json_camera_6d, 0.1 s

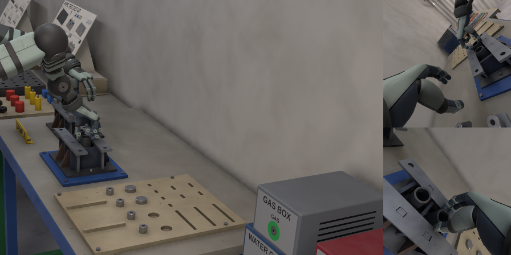R -336 28 1923, -12 94 31, 87 -5 49, 30, tips 12 18 107, 19 61 105, 3 61 105, -8 34 55. L -371 -100 2120, 19 98 9, -72 7 69, 50, tips 13 -8 104, 20 -71 105, 5 -71 106, -8 -34 55. Base. Camera 1645, 7 -94 -33
{"right": {"position": [-0.336, 0.028, 1.923], "rotation": [-0.475, -0.327, 0.817, 0.872, -0.050, 0.487], "gripper": 0.030, "thumb": [0.012, 0.018, 0.107], "index": [0.019, 0.061, 0.105], "middle": [0.003, 0.061, 0.105], "ring": [-0.008, 0.034, 0.055]}, "left": {"position": [-0.371, -0.100, 2.120], "rotation": [-0.666, 0.199, -0.719, -0.721, 0.074, 0.689], "gripper": 0.050, "thumb": [0.013, -0.008, 0.104], "index": [0.020, -0.071, 0.105], "middle": [0.005, -0.071, 0.106], "ring": [-0.008, -0.034, 0.055]}, "base": [0.000, 0.000, 0.000]}

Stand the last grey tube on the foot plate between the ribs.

{"right": {"position": [-0.334, 0.023, 1.920], "rotation": [-0.475, -0.326, 0.817, 0.872, -0.049, 0.487], "gripper": 0.032, "thumb": [0.012, 0.016, 0.107], "index": [0.019, 0.065, 0.105], "middle": [0.002, 0.064, 0.105], "ring": [-0.008, 0.034, 0.055]}, "left": {"position": [-0.371, -0.100, 2.120], "rotation": [-0.666, 0.198, -0.719, -0.721, 0.073, 0.689], "gripper": 0.050, "thumb": [0.013, -0.008, 0.104], "index": [0.020, -0.071, 0.105], "middle": [0.005, -0.071, 0.106], "ring": [-0.008, -0.034, 0.055]}, "base": [0.000, 0.000, 0.000]}
